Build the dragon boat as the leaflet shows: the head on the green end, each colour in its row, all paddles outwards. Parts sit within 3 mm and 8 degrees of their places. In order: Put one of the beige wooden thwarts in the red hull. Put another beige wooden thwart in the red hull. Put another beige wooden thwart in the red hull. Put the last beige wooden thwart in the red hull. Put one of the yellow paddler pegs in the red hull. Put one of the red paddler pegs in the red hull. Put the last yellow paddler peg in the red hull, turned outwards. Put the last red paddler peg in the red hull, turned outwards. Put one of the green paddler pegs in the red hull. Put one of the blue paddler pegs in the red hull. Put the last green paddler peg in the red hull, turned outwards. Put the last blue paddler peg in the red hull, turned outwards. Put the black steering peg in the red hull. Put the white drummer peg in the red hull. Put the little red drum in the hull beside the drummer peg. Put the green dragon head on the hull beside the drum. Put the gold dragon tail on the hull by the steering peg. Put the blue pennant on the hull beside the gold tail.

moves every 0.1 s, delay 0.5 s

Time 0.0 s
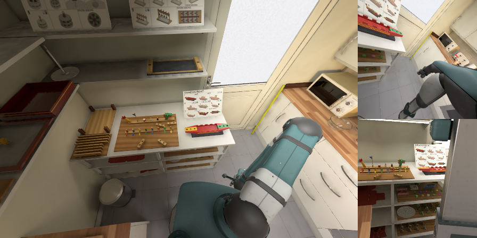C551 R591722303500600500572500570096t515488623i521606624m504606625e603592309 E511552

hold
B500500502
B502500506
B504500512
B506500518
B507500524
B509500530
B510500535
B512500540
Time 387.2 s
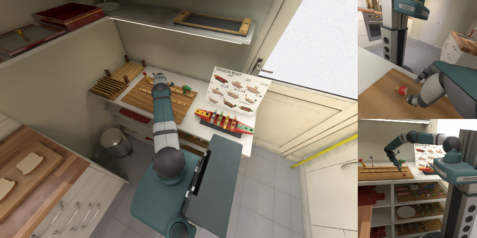C555 R476694413541590487462504408024t515520624i515574626m506544574e475610368 E435555

R505511498500501500500
R503505499
hold
R500500500
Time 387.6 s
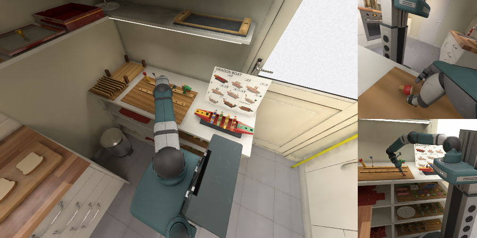C555 R481701411541590485459503409024t515520624i515574626m506544574e478613369 E435555

hold
hold
hold
R500499500t500506500i500494500
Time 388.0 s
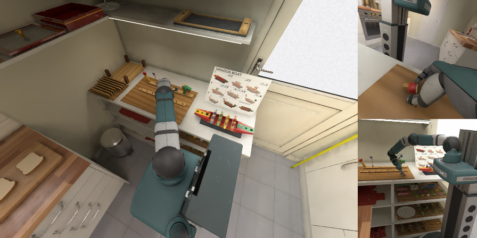C555 R482704411540590485458503409024t515520624i515574626m506544574e479615369 E435555

R500499500501500500500
Rt500506500i500494500
Rt500505500i500494500
Rt500504500i500494500
Rt500501500i500496500
Rt500503499i500495498m500500499
Rt501508498i501492497m500500497
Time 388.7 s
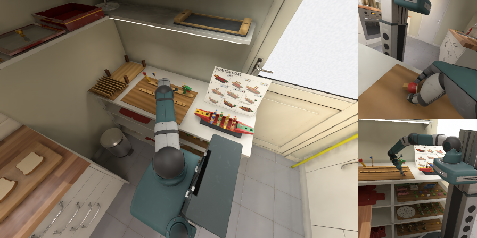C555 R482704411540590486458504409016t515525624i516568626m506544574e479613369 E435555

hold
Rt501509498i501493498m500500497
R500496500t500509498m500500497
R500491500m500500497
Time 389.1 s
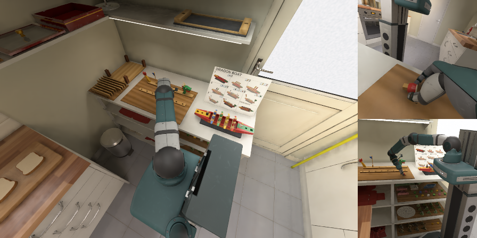C555 R482704411540590486458504409013t515526625i515565626m506544574e479613369 E435555

R501483500501500500500m500500497
R503475500502501500500
R508466499504504499500t501509498m500500497
R515457498507508497500
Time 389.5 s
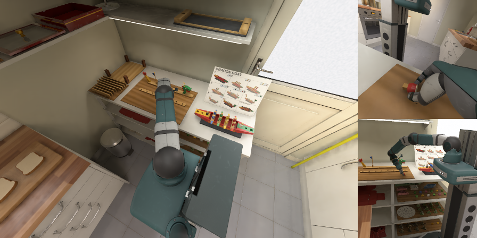C555 R482703411540590485458504409012t515527624i516564625m506544570e479613369 E435555

R523453498511512495500m500500497
R529455497514516494500
R535463497517520493500
R542473497521524493500m500501498
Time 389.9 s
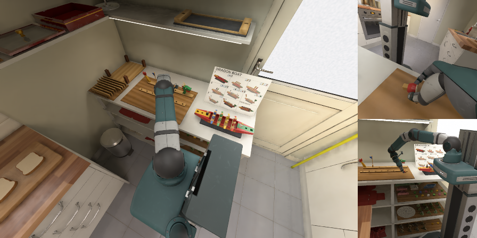C555 R484693411541591488456508410012t515527624i516564625m506544567e480600368 E435555

R546483497523527492500
R547491497523529493500
R546496498523529493500
R546499498524529494500
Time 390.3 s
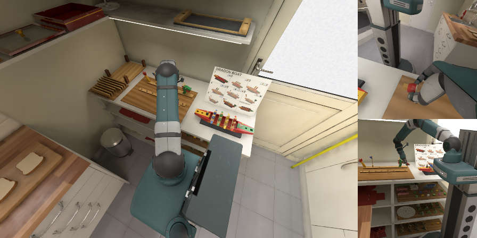C555 R496674410546588497438529427012t515527624i516564625m506544564e487574360 E435555

R546500498524529495500
R547500498524529495500
R547501499524529496500
R548501499525529497500
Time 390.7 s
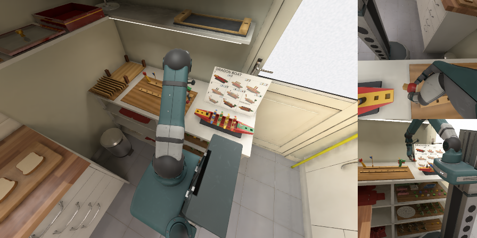C555 R517670409557582504421556473013t515527624i515564625m506545562e498558348 E435555

R549500498526528497500
R550500498527527497500
R550501498527526498500
R551501498528525498500
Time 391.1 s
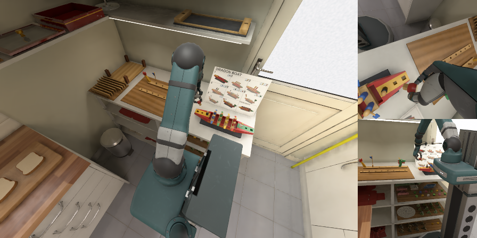C555 R538669409565576505426561530013t515527624i515564625m506545562e506551339 E435555

R551501498529524498500
R550501497529522499500
R544501497526518499500
R537502498522514499500
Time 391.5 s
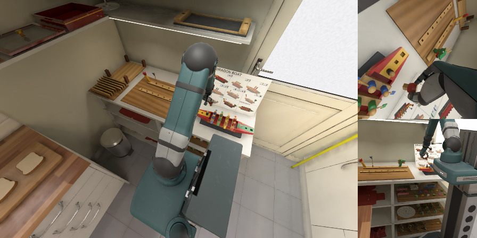C555 R560669408570571506451541577013t515527624i515564625m506545562e514550335 E435555

R527502499516510499500
R518501499511506498500
R510501499506503498500
hold
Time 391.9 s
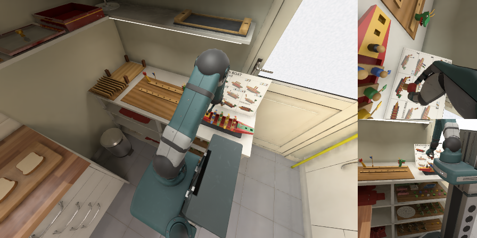C555 R581669407573567511482504598013t515527624i515564625m506545562e523555335 E435555

hold
hold
B504500500
B514500500
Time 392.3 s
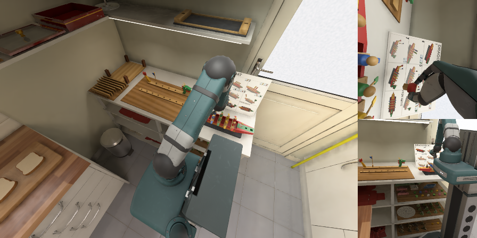C555 R589669406575564515492486599013t515527624i515564625m506545562e528559336 E435555

B528500500
B541500500
R498499501 B551500500
B557500499
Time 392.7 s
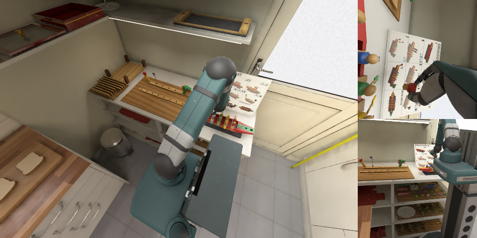C555 R589670406576564515492486599013t515527624i515564625m506545562e528560336 E435555

B559500499
B557500499
B551500500
B541500500
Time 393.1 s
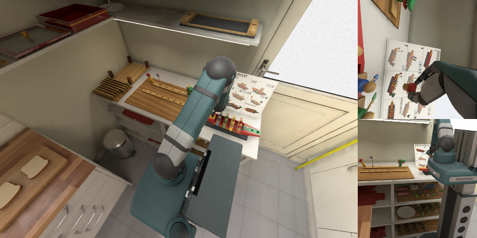C555 R589670406576564515492486599013t515527624i515564625m506545562e528560336 E435555

B529500500
B515500499
B504500495
B499500484
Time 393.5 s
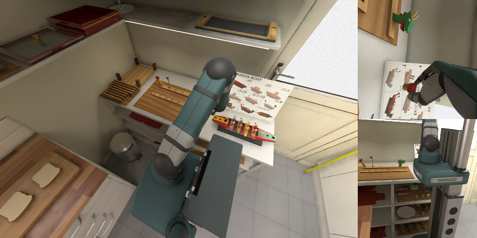C555 R590669406576563515492486599013t515527624i515564625m506545562e529560336 E435555

B499500470
R500500500 B500500456
B500500445
B500500436
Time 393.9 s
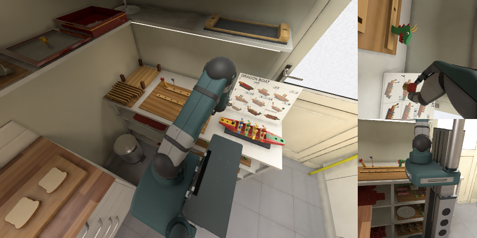C555 R590669406576563515492486599013t515527624i515564625m506545562e529560336 E435555

B500500430
R500500500 B500500427
B500500428
B500500430
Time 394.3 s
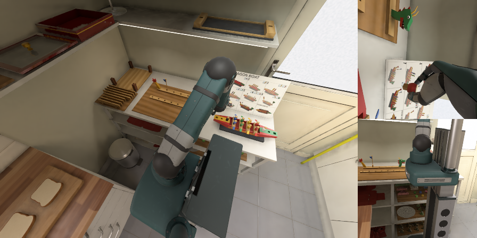C555 R590669406576563515492486599013t515527624i515564625m506545562e529560336 E435555

B500500437
B500500445
B500500457
B500500469
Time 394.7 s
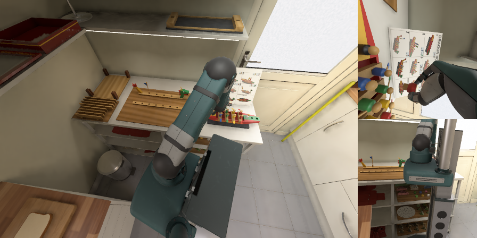C555 R590670406576564515492486599013t515527624i515564625m506545562e529560336 E435555

R499500500 B500500484
R498500500
hold
R500499500
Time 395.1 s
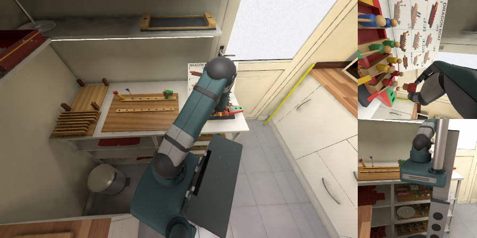C555 R590670406576564515492486599013t515527624i515564625m506545562e529560336 E435555

hold
hold
hold
R504503504
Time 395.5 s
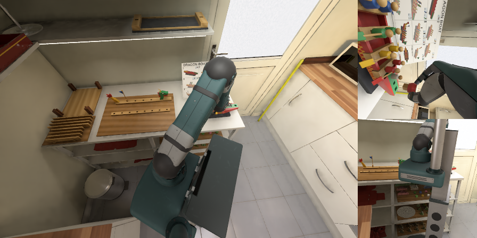C555 R589670406576564515492486599013t515527624i515564625m506545562e528560336 E435555

R510506510499500500500
R517511517498500500500
R522516523497500500500
R522518523497500500500
R519517519498500500500
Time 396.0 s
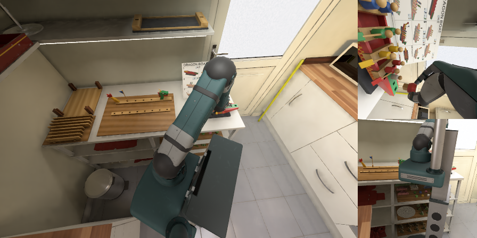C555 R590669406576564515492486599013t515527624i515564625m506545562e529560337 E435555

R512516512
R505516507
R501513503
R500509501
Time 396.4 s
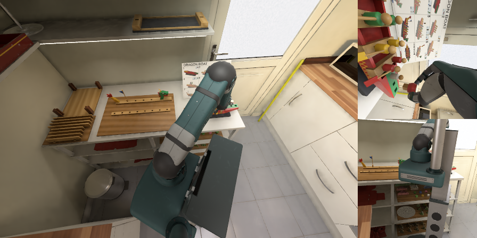C555 R598675414576564513492490599013t515527624i515564625m506545562e533569341 E435555

R499504500
hold
hold
hold
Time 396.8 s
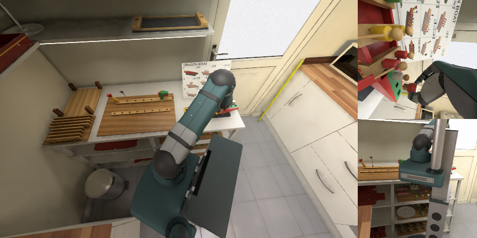C555 R602682419576564512492491599013t515527624i515564625m506545562e536577344 E435555

hold
hold
hold
hold
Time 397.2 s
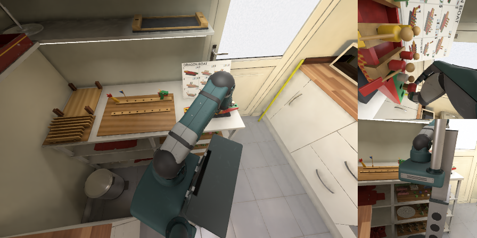C555 R602684419576564512492491599013t515527624i515564625m506545562e536577344 E435555

hold
R501500499
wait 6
R500501500499500500500
R500503500
R500503500
R501503501
R501505501
R500507500
hold
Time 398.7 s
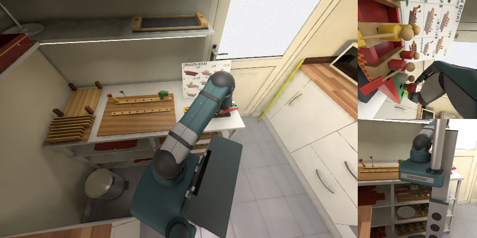C555 R603684419576564512492491599013t515527624i515564625m506545562e536578344 E435555

R500502500
hold
hold
R500503500
